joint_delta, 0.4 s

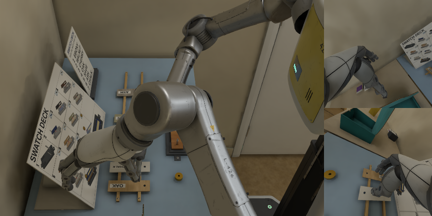R joints 42 33 -68 100 50 -47 1, 563 2 74, 1 1 -100, 33 94 2, 54, tips 13 16 134, 26 85 135, 7 86 135, -11 44 71. L joints 51 64 -25 125 60 -98 56, 618 301 478, 0 0 -100, -100 0 0, 104, tips 9 10 133, 25 -112 135, 6 -113 135, -11 -113 131. Torso joints 922. Base. Camera 527 689 1076, -3 -69 -73, -100 2 2

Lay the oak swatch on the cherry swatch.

R613416450301808531139500t500499500i500500500r500500500 L500500501503501499502500 B500500500
